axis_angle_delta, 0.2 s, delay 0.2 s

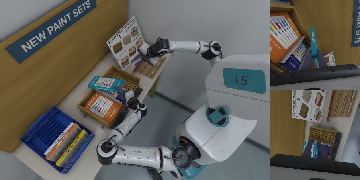R 615 40 328, 53 22 -82, -76 -31 -57, 22. L 592 210 199, 95 4 -30, 30 -12 95, 21. Base. Camera 126 470 1057, 38 -35 -85, -61 -79 5

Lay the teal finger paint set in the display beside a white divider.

right position: 0.0 0.0 0.0; rotation: -0.60 -0.60 0.53 0.2
left position: -2.6 -8.1 -3.4; rotation: -0.30 -0.76 -0.58 15.1; gripper: 1.6
base: 0.0 0.0 0.0
